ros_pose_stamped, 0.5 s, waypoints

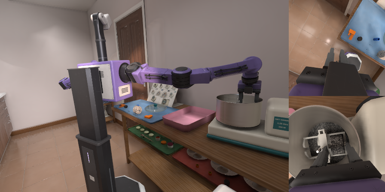R 297 -818 218, 29 -4 -96, -12 -99 0, 56. L 427 460 294, 34 0 -94, 0 -100 0, 20. Base. Camera -639 -766 463, 81 54 -22, 54 -84 -7
right_pose: {position: {x: 0.2966, y: -0.8182, z: 0.2182}, orientation: {x: 0.987, y: -0.059, z: 0.146, w: 0.010}}
right_gripper: {position: 0.0557}
left_pose: {position: {x: 0.4268, y: 0.4604, z: 0.2939}, orientation: {x: 0.985, y: -0.002, z: 0.175, w: 0.001}}
left_gripper: {position: 0.0197}
base: {forward: 0.0000, left: 0.0000, turn_left: 0.000}

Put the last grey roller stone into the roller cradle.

right_pose: {position: {x: 0.3113, y: -0.7039, z: 0.2749}, orientation: {x: 0.987, y: -0.064, z: 0.145, w: 0.009}}
left_pose: {position: {x: 0.4269, y: 0.4615, z: 0.2939}, orientation: {x: 0.985, y: -0.002, z: 0.175, w: 0.001}}
